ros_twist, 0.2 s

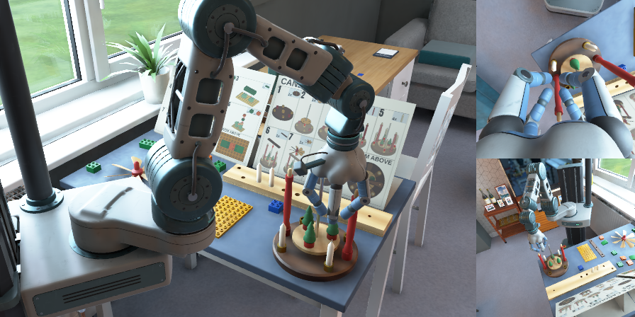R 501 -114 185, 3 3 -100, 62 78 4, 26, tips 0 -23 157, 23 0 157, 0 23 157, -22 0 157. Base. Camera 13 -764 757, 33 80 -50, 92 -38 0

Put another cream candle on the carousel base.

twist: {linear: {x: -0.046, y: 0.059, z: 0.212}, angular: {x: -0.02, y: 0.01, z: 0.29}}
gripper: {position: 0.026}
thumb: {thumb_x: 0.000, thumb_y: 0.000, thumb_z: 0.000}
index: {index_x: 0.000, index_y: 0.000, index_z: 0.000}
middle: {middle_x: 0.000, middle_y: 0.000, middle_z: 0.000}
ring: {ring_x: 0.000, ring_y: 0.000, ring_z: 0.000}
cmd_vel: {linear: {x: 0.000, y: 0.000}, angular: {z: 0.00}}
